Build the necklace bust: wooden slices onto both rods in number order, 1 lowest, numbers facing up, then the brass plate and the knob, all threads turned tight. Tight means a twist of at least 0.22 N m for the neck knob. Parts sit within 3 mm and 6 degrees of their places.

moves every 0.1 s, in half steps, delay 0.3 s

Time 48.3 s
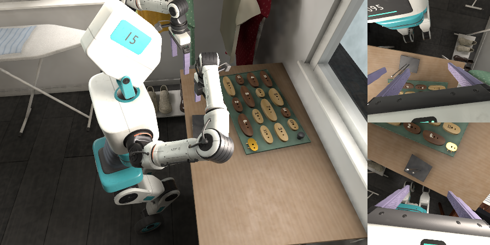C554 R518701411500600500540500408128e519647337 L493687471500600500460500592128e433637514

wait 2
L506502501501502498500
L514504502501504494500
L524506504500504489500
L532506506500506485500e493502506
L543508506501510478500e489500504
L553506508502514475500e490502509
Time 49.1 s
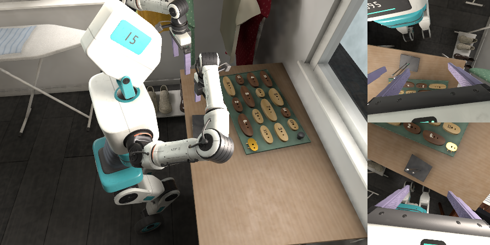C554 R518701411500600500540500408128e519647337 L496688472506600500463502593128e433637515

L560504512504516471500e491506511
L568502510504518467500e488506512
L574496511506522463500e486508511
L578488511509526460500e485508513
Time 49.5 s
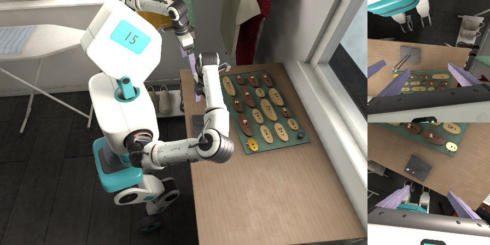C554 R518701411500600500540500408128e519647337 L508689474525597501474506596128e432638516

L580482507513530456500e485510515
L580474503517536453500e484510517
L578464497520540450500e484510517
L573456489521542448500e482512516
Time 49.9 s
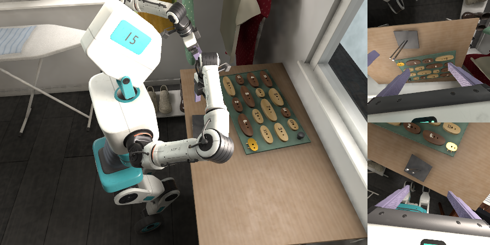C554 R518701411500600500540500408128e519647337 L523687476549587500493504600128e429639519

L563448478524546445500e481514518
L550442466530550443500e481514518
L535438452534554443500e481514518
L520436441537556442500e481516518
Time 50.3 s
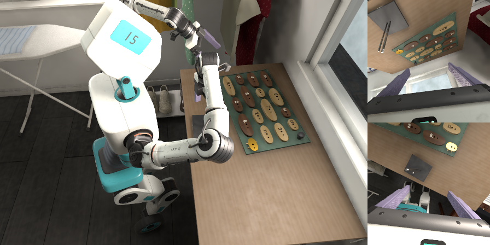C554 R518701411500600500540500408128e519647337 L539679473577563492523485596128e426642522

L507434440538556438500e481516518
L499436447542552435500e486518518
L489442451544550436500e490518517
L475452452547548440500e491518516
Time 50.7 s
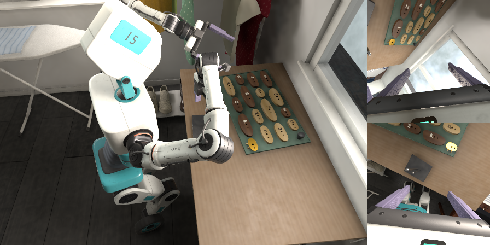C554 R518701411500600500540500408128e519647337 L544663460590527466543440567128e422645526

L460448456549548439500
L446438463551546435500
L432438470552544431500
L426458476556540433500e482528520
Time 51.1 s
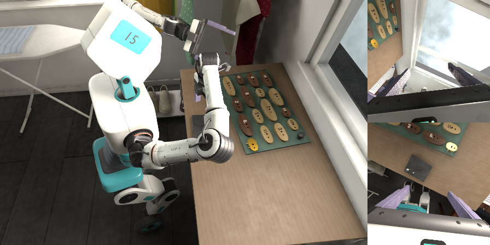C554 R518701411500600500540500408128e519647337 L538651450580504440523406525128e419648528

L423486485558538438500e482528520
L426514498559536445500e482522516
L430536510561534451500e481520513
L438556525563530458500e482520512
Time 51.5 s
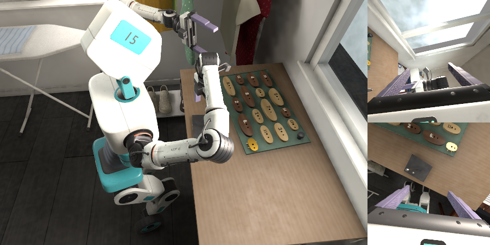C554 R518701411500600500540500408128e519647337 L522645446559501419476405482128e415652532

L448570538564526465500e484518511
L457576553563524471500e485516509
L464580565561522477500e486514507
L471576575558518482500e487512505
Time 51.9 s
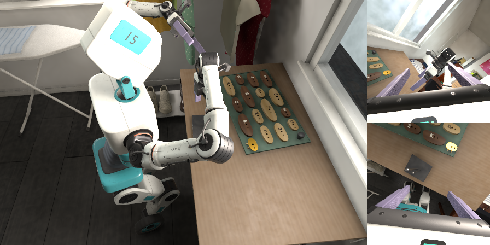C554 R518701411500600500540500408128e519647337 L509658453544526414443434451128e410657535

L475570581555514485500e487512505
L477560586551510488500e485512504
L481552588547508493500e488510503
L481544586541506496500
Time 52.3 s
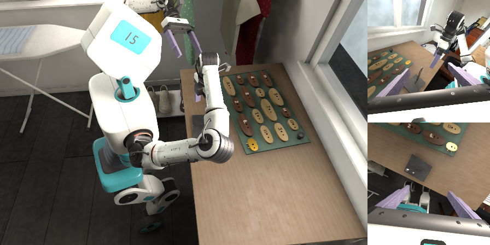C554 R518701411500600500540500408128e519647337 L502674469540554426429467438128e407660537

L484538580538504499500
L484530574533502499500
L485526563528502501500
L487520553522500501500
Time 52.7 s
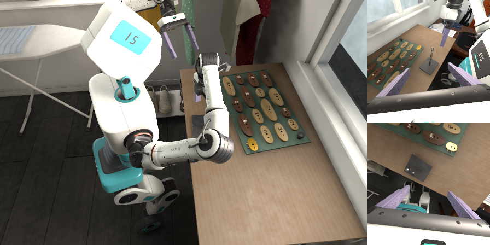C554 R518701411500600500540500408128e519648337 L499682486539571442426487434128e404663537

L490514542517500501500
L493510530513500501500
L496506518508500501500
L499502508
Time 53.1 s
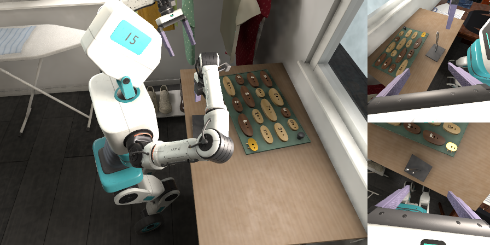C554 R518701411500600500540500408128e519648337 L496687498539580454425498433128e402664538

hold
hold
hold
B500500494
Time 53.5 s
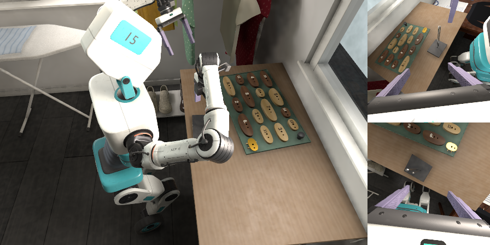C554 R518701411500600500540500408128e519648337 L495688500538582457425500433128e402665538

B500500482
B500500468
R501500498 B500500454
L501500498 B500500443
R501500498 B500500435
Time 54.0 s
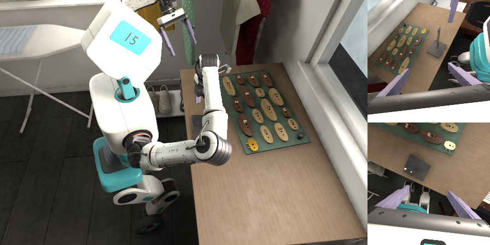C554 R518701406500600500535500406128e515648332 L500688497536582455422500437128e409664539

L501500498 B500500430
R499500497 L501500498 B500500427
B500500429
B500500433
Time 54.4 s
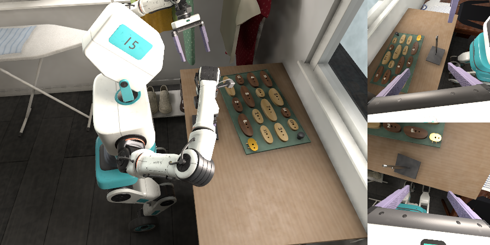C554 R517701388500600500517500401128e499648316 L516688481527582449412500453128e434664539

B500500441
B500500451
R501500503 B500500463
L499500502 B500500477
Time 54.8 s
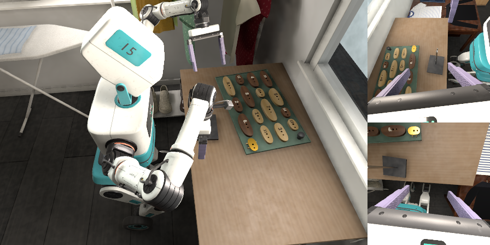C554 R511701370500600500496500400128e479648303 L529688460516582445404500472128e461664535

hold
R501500503 L498500504
hold
R500500500
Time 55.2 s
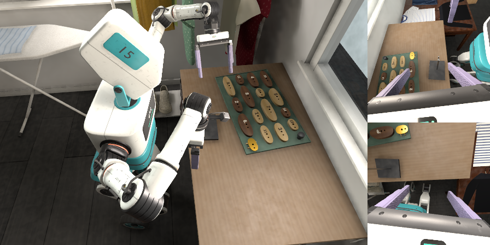C554 R508701364500600500489500401128e471648299 L533688452512582444402500480128e471664532

hold
hold
hold
R497492483 L512512499500500500496
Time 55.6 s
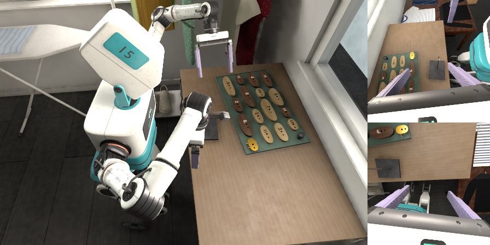C554 R508701364500600500489500401128e472648300 L532688453512582444402500479128e470665532

R490486463 L527526499500500500488e518514499
R484482438 L543542497
R479480419 L556556497500500500478
R476486402e445532442 L565566496
R473494394e438538442 L570570496500500500468
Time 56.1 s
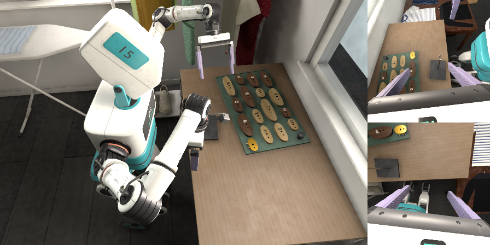C554 R507699359500600500489500401128e468650294 L536692453512582444402500479128e473666531

R472498391e441546445 L571572497
R473500394e445548451 L574574496501498498490
R476500402e446540463 L574574496
R479500414e441520476 L573572498501500498490
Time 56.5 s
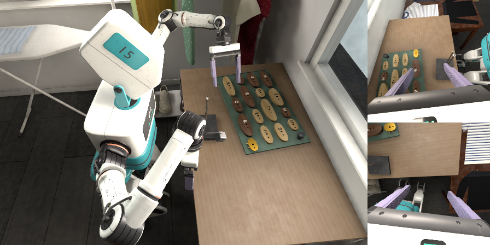C554 R500697334501600501489501401128e455659281 L552708452511582444402499480096e482668528

R485500436e448504488 L573572498
R490500458e465496495 L573572498498498499489
R496500480 L574574496498498499500
L574574496501500498490
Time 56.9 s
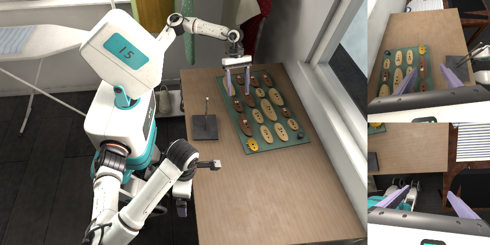C554 R496697317500600501489501401128e443664275 L566722451511582444402500480076e493670521

L572574495
R500500500 L570572496
L560572498
L549566498
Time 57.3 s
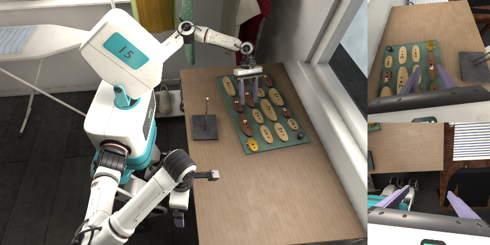C554 R495697314500600500489500401128e441664275 L582738450511582444402499480055e505678510

L536550498
L522534499501498498497
L512518499
L504506500
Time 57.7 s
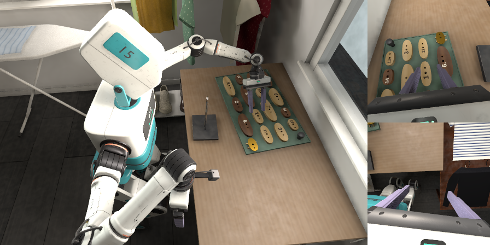C554 R495697314500600500489500401128e441664275 L595755450511582444402499480055e514688499

hold
L500500500500500500497
hold
hold
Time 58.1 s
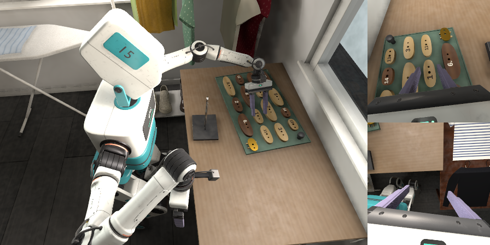C554 R495697314500600500489500401128e441664275 L596757450512582444402500480052e515690498

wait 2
L500508500
L500518500
L503522499
L503522499
L500518500
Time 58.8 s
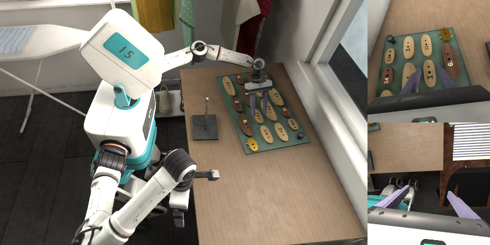C554 R495697314500600500489500401128e441664275 L596759450512582444402500480052e515691498

L499516502
hold
hold
L500500500500500500477
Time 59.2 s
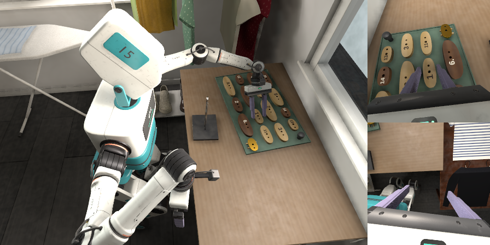C554 R495697314500600500489500401128e441664275 L596763450512582444402500480052e515693497

L500500500
hold
hold
hold
hold
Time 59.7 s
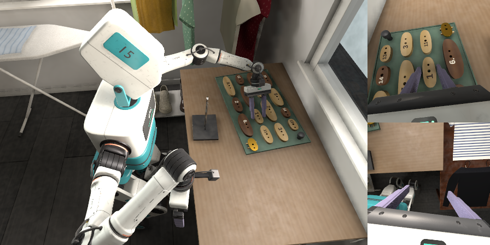C554 R495697314500600500489500401128e441664275 L596763450512582444402500480052e515693497

L500498500
L500482500
L498460499
L486436498500502500500e490456517
L469422495500504500500e477440531
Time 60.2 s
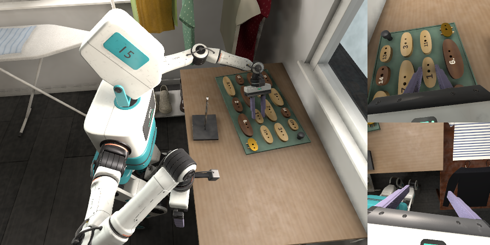C554 R495697314500600500489500401128e441664275 L596763450512582444402500480042e515693497

L445420491500506500500e464444552
L421428485499508502500e453448560
L411434482499510502500
L409436483499510502500
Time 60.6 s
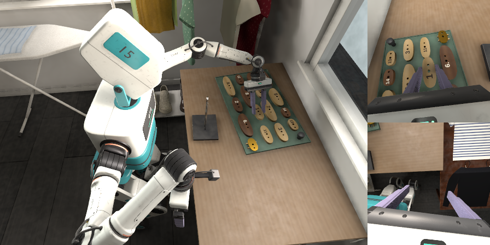C554 R495697314500600500489500401128e441664275 L592749449511582444402501481042e510682505

L409436483499510502500
L410436482499510502500
L410436482499510502500e452474533
L409436483499510502500e455476528
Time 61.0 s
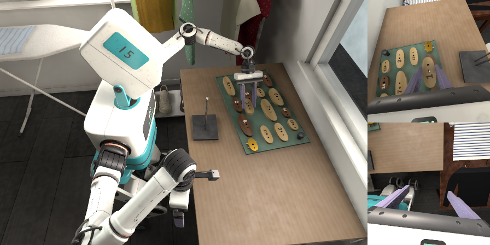C554 R495697314500600500489500401128e441664275 L571732445508582443401501488042e498673517

L411432484499510502500e458480525
L417430485499510502500
L426430489
L438432492501504503500
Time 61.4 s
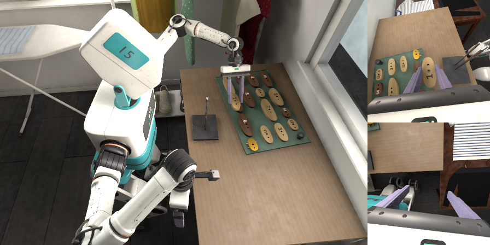C554 R495697314500600500489500401128e441664275 L551718441504582443400501494042e488668524

L456444496501504503500
L473460497
L487480499
hold
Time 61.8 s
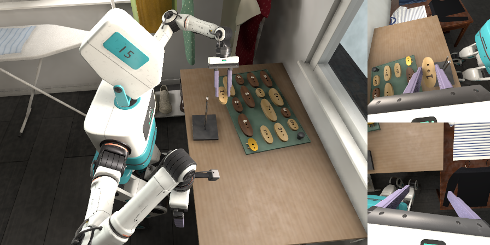C554 R495697314500600500489500401128e441664275 L538704439502582443400501498042e482665527

L500498500
hold
hold
hold
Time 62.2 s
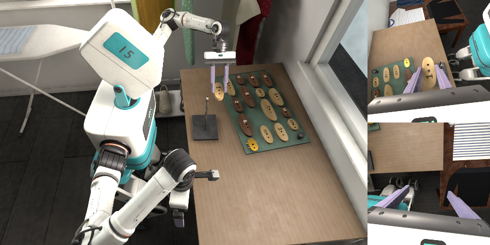C554 R495697314500600500489500401128e441664275 L536701439501582443400500498042e481665527

hold
L487500494
L471500487
L455498482e481496509
L448498479
L455500482
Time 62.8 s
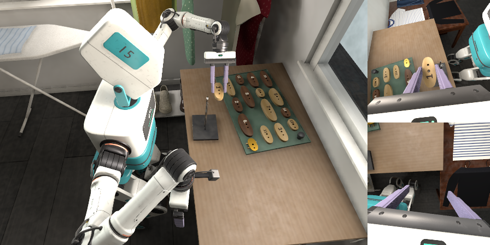C554 R495697314500600500489500401128e441664275 L534701438501582443400500498042e480665527

L471504487
L485510493
L495514498
L500516500
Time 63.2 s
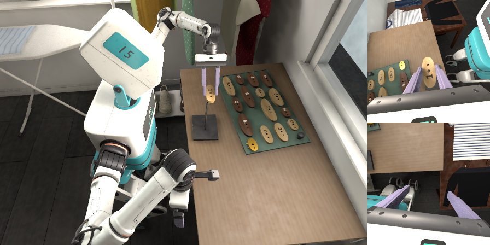C554 R495697314500600500489500401128e441664275 L524701434501582443400500498042e477665529

L500516500
L500510500
L500504500
hold
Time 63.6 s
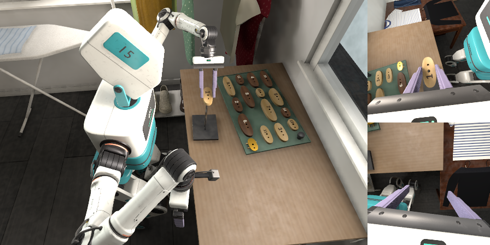C554 R495697314500600500489500401128e441664275 L523704434501582443400500498042e477666530

hold
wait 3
L500512500
L500524500
L499534502
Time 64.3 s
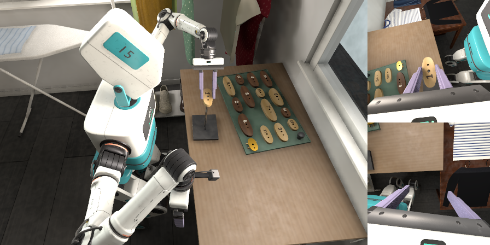C554 R495697314500600500489500401128e441664275 L523705434501582443400500498042e477666530

L499554502
L503568499e499518508
L500578500e499522508
L500588500e500526509
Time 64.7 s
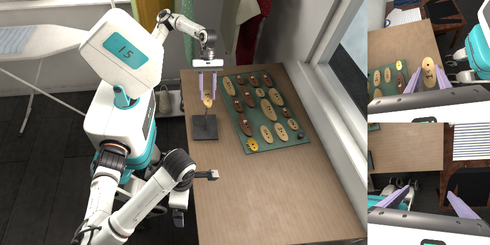C554 R495697314500600500489500401128e441664275 L523711434501582443400500498042e477669531

L500594500e504534511
L500596500e509540509
L499594502
L499592502e509538504
